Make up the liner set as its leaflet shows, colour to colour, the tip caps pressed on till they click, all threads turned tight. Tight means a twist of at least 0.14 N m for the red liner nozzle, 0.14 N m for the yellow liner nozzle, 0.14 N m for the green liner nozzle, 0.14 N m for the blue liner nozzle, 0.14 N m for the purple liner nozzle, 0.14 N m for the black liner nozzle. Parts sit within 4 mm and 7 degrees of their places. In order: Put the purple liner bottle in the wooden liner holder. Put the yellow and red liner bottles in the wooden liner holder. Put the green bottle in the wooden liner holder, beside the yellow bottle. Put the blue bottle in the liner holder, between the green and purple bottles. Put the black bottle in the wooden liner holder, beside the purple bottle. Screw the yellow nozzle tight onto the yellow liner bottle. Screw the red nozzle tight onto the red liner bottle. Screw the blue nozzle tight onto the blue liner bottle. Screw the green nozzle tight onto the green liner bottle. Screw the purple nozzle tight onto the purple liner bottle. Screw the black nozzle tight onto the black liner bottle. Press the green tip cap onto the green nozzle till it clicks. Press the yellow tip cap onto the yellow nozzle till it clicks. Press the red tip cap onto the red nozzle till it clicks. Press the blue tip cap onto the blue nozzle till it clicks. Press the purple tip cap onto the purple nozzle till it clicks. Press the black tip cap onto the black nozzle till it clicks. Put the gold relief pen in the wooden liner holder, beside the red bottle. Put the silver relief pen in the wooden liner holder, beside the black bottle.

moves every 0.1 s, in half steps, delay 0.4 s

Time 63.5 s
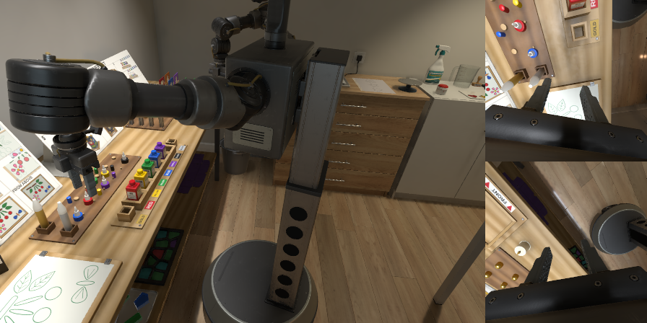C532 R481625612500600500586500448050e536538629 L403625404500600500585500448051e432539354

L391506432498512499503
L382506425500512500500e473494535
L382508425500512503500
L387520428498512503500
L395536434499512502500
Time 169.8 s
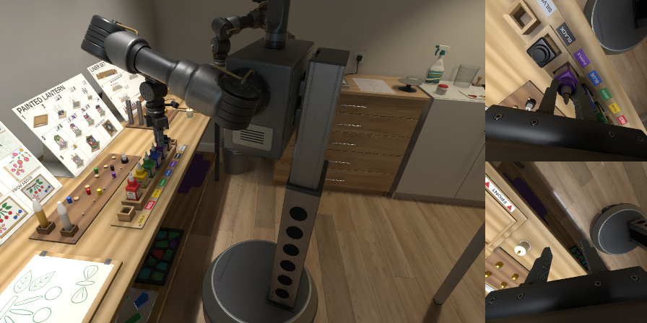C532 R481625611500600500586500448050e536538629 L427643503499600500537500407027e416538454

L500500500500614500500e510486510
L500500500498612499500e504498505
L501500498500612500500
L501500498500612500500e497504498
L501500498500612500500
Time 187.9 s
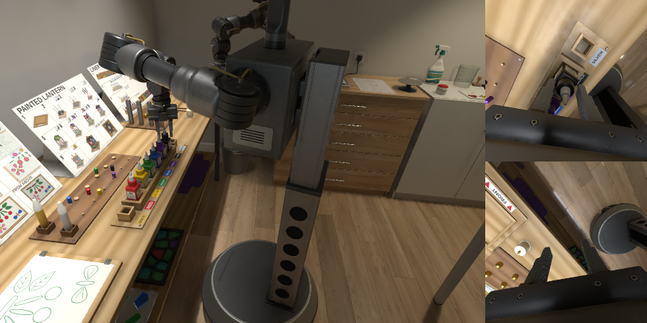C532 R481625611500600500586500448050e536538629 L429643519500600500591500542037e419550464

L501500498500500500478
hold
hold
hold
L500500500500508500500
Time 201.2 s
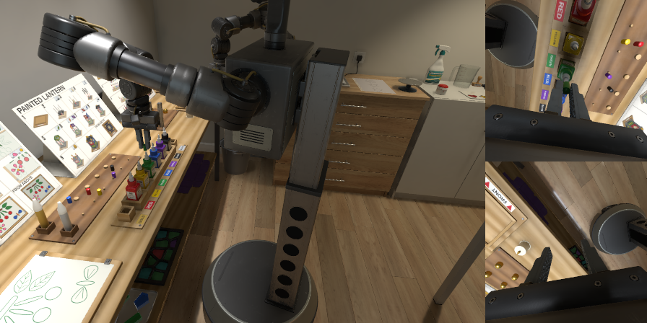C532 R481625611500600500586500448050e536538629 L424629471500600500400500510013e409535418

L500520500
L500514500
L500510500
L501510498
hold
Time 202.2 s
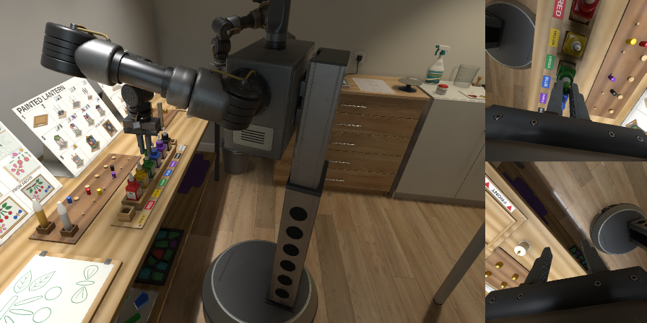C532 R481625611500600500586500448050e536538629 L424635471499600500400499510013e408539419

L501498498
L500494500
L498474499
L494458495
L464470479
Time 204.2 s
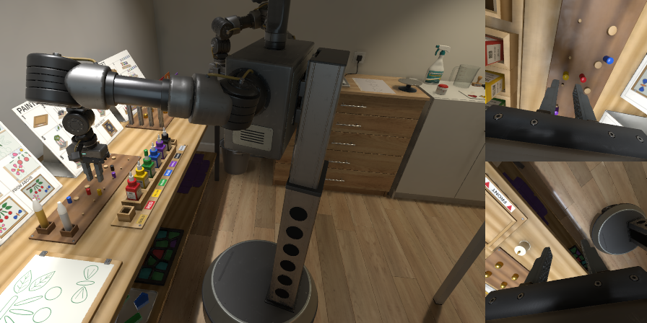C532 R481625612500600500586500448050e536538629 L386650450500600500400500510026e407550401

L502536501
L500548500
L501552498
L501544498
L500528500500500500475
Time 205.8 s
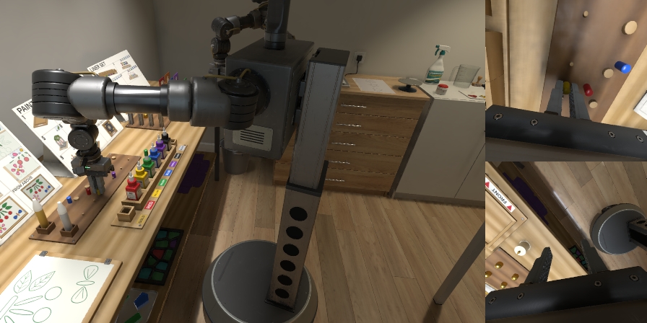C532 R481625611500600500586500448050e536538629 L386660450500600500400500510013e406557402

L600410515
L603412518
L589438513
L565478509
L538504505
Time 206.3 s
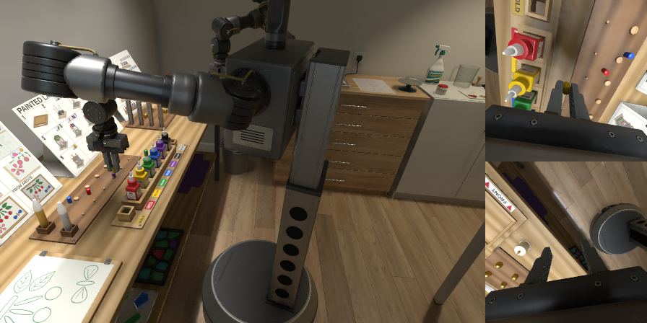C532 R481625611500600500586500448050e536538629 L407636453499600500400499510013e409540398

hold
hold
hold
hold
L502506501
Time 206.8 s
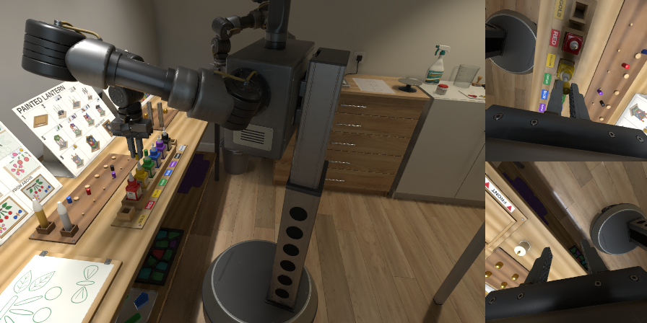C532 R481625611500600500586500448050e536538629 L422629455500600500400500510013e410535401

L500512500
L500518500
L500520500e497508508
L500520500
L500518500
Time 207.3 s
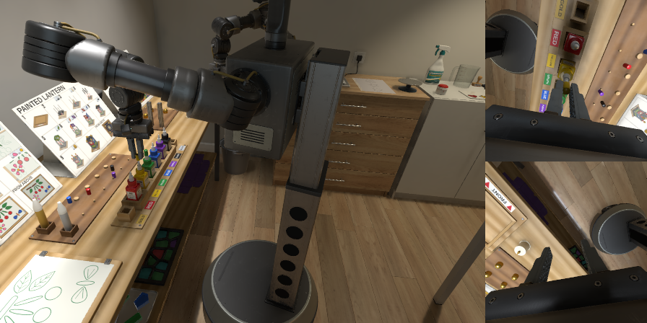C532 R481625611500600500586500448050e536538629 L422630456500600500400500510013e410536401

L500516500
L500512500
hold
L500510500500500500500
hold
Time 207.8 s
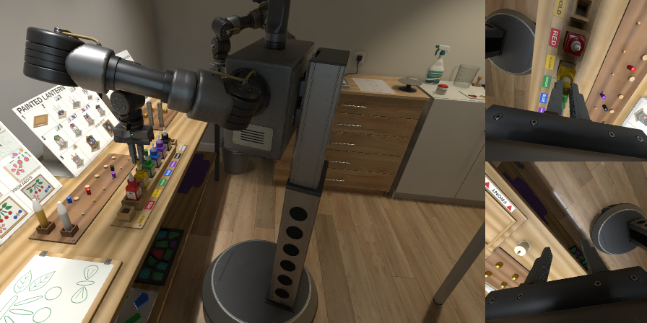C532 R481625611500600500586500448050e536538629 L422635456500600500400500510013e409538402

hold
L498504499
L498500499500500500513
L500500500
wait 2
L501494498
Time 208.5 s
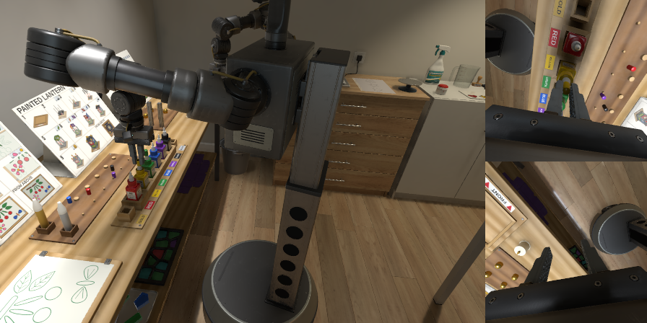C532 R481625611500600500586500448050e536538629 L422635456500600500400500510013e409539403

L500474500
L491456499
L457470494
L418500490
L392536486e493528485
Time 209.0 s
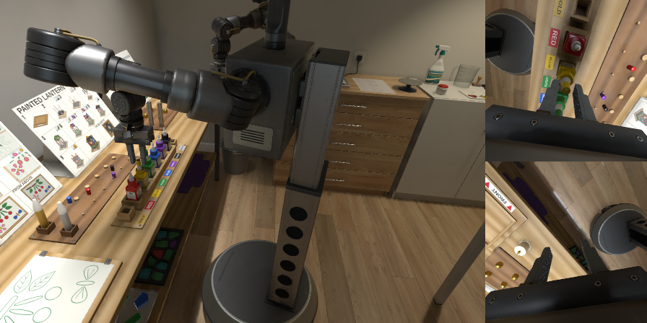C532 R481625611500600500586500448050e536538629 L422634455500600500400500510026e410537402

L381560484e488542499
L377572483e486550509
L383570485e485550521
L398562488
L418548490
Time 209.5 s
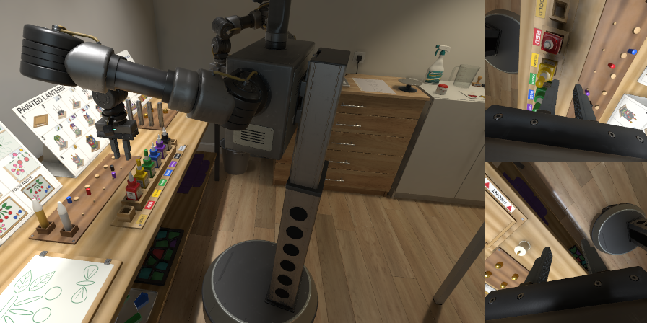C532 R481625611500600500586500448050e536538629 L404634453500600500400500510026e409540399

L455528495
L484510498
hold
hold
L500514500
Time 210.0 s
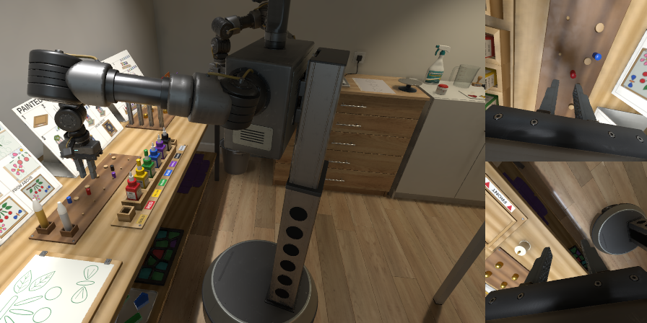C532 R481625611500600500586500448050e536538629 L377649450501600500400501509026e406551405

L500530500
L500546500
L500552500
L502548501
L500536500500500500475
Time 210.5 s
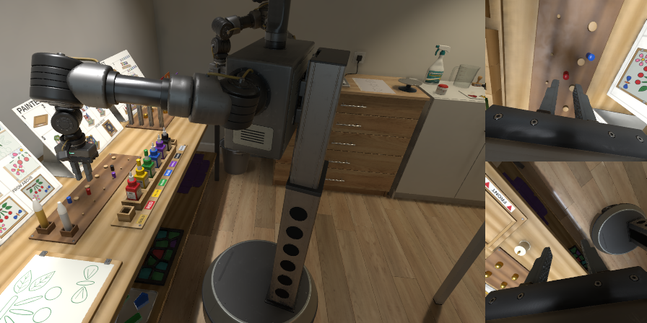C532 R481625611500600500586500448050e536538629 L377652450500600500400500510026e406553405

L500520500
hold
hold
hold
hold
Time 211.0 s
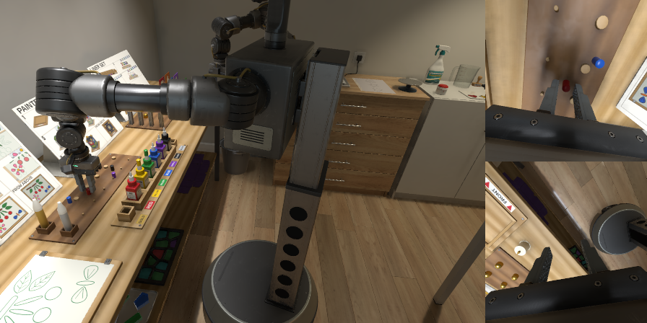C532 R481625611500600500586500448050e536538629 L377663450500600500400500510026e405560407

L500496500
L501478498
L507458497
L535438493
L565426485
L587422479e519444440
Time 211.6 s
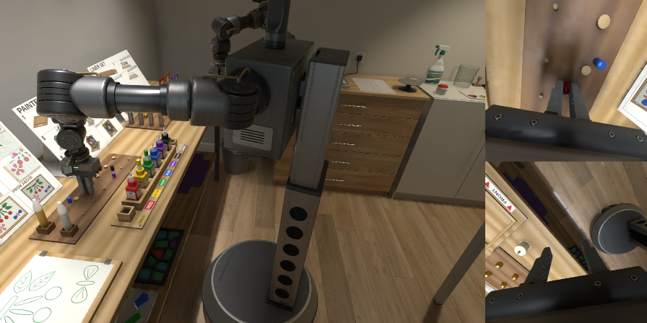C532 R481625611500600500586500448050e536538629 L377663450500600500400500510012e405559407

L596424476e522442442
L599428475e523448450
L598430477e524450456
L598434477e525452461
L596440476
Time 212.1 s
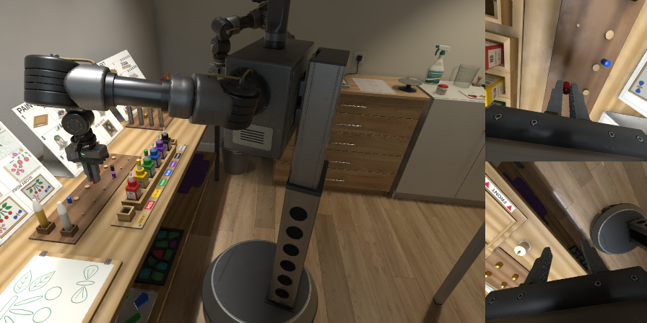C532 R481625611500600500586500448050e536538629 L391645447499600500400499510012e409545394

L573472481
L544502490
L520512497
hold
hold
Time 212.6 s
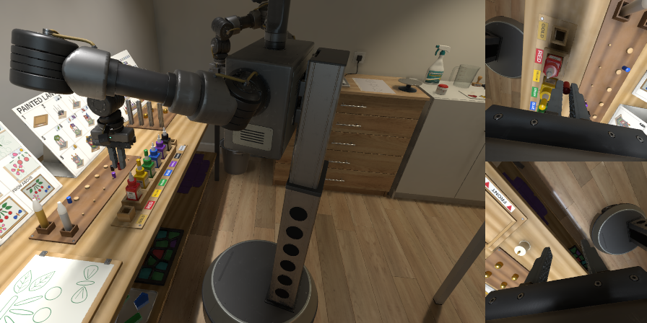C532 R481625611500600500586500448050e536538629 L416628441499600500400499510012e415535384

hold
L501506498
L500512500
L500518500
L500520500
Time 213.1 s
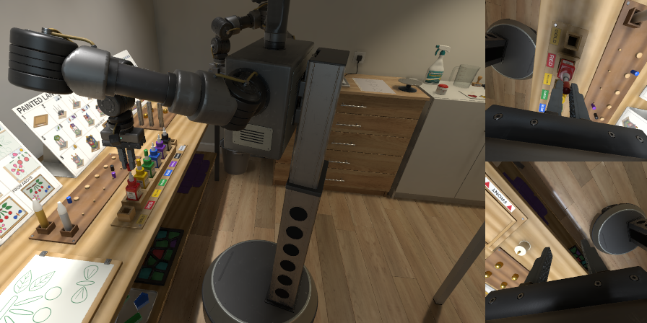C532 R481625611500600500586500448050e536538629 L420629440500600500400500509012e415536384

L500522500502500501500
L500520500
L500514500
L500510500
L500510500
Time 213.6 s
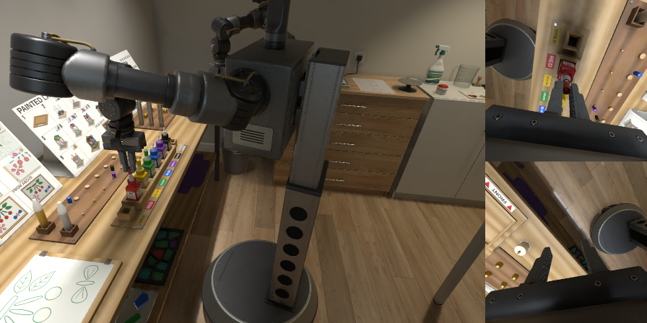C532 R481625611500600500586500448050e536538629 L420633440500600500400500510012e413539385

hold
hold
L500504500
L500500500500500500513
hold
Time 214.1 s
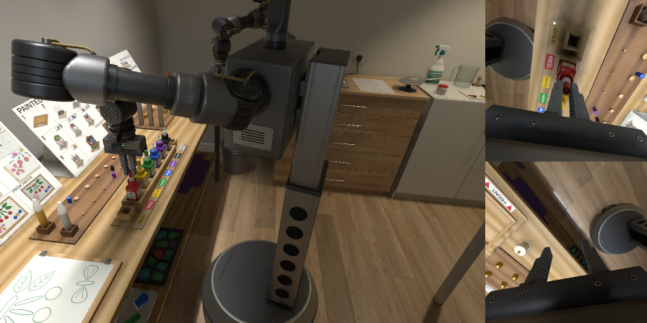C532 R481625611500600500586500448050e536538629 L420635440499600500400499509012e413540385

hold
hold
L501494498
L498476499
L493460500500490500500e512468494
L464472499501454498500e510478493
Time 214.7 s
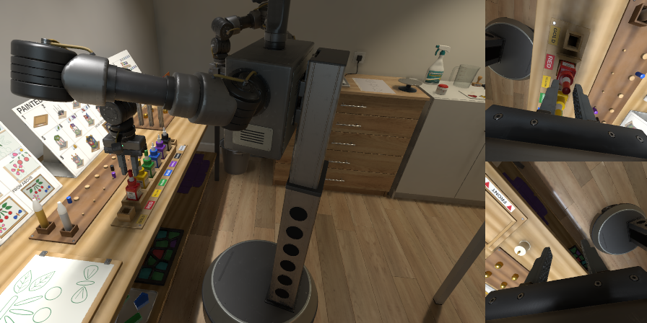C532 R481625611500600500586500448050e536538629 L420635440499600500400499509025e413540385

L432498498501416498500
L414522497500396500500
L406536497500390500500
L408540498500390500500
L411540500500390500500e485532521
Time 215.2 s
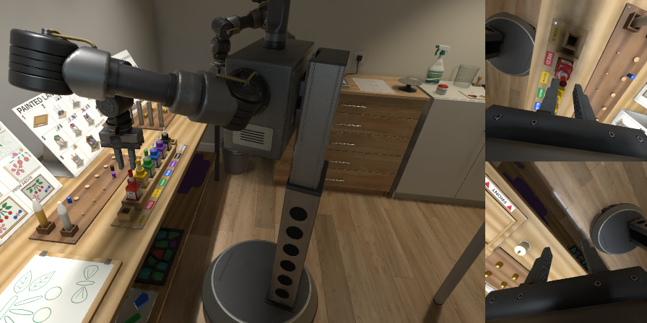C532 R481625611500600500586500448050e536538629 L415629440500600501401500487025e415537383

L412538499499390502500e483532530
L411538497499390502500e483536530
L410540499500388503500e483542534
L411540497500392503500e482546542
L425534498499408502500e485542541
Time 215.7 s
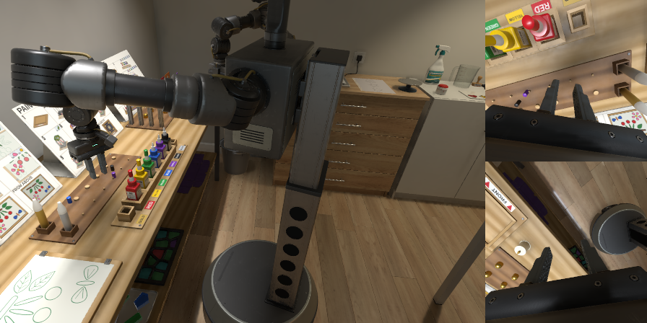C532 R481625611500600500586500448050e536538629 L391639439501600500458501409025e411546388

L441528500499426502500e489532536
L467516501500456503500
hold
L498500499
hold
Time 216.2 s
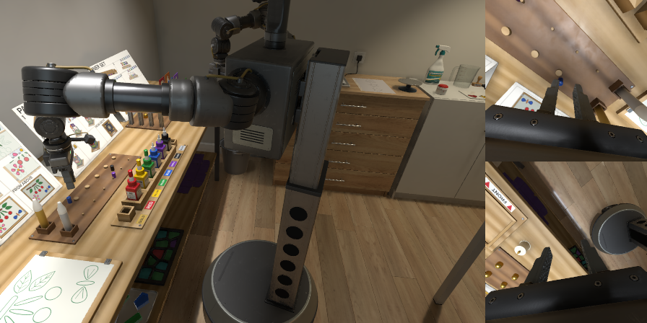C532 R481625611500600500586500448050e536538629 L370648438501600500543500410025e407555396

L500502500
L500514500
L500528500
L500542500
L500552500
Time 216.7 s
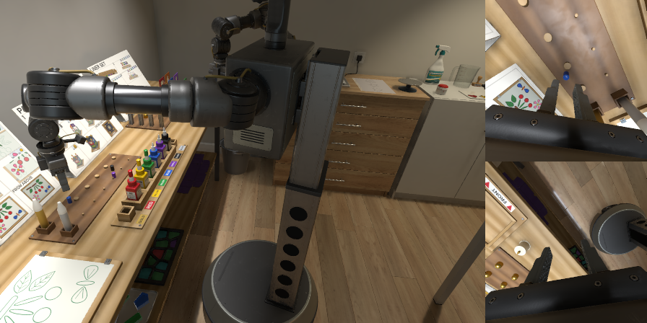C532 R481625611500600500586500448050e536538629 L366650439499600500560500420025e407557399

L498548499
L500538500500500500475
L500520500
hold
hold
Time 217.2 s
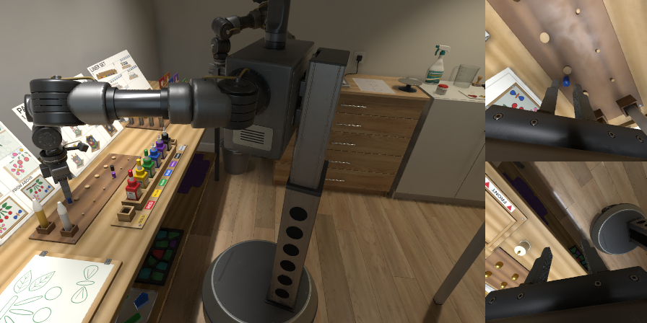C532 R481625611500600500586500448050e536538629 L366660438500600500559500420025e406564401

L502496501
L502478501
L506458505
L533444526
L564444551
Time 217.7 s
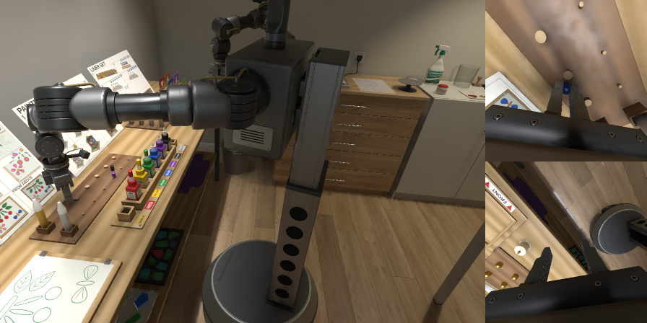C532 R481625611500600500586500448050e536538629 L366663439500600500559500420012e406566401

L583446567e501462506
L590450574e499456522
L591456573e499452539
L592456574e499458546
L594454575e501452553
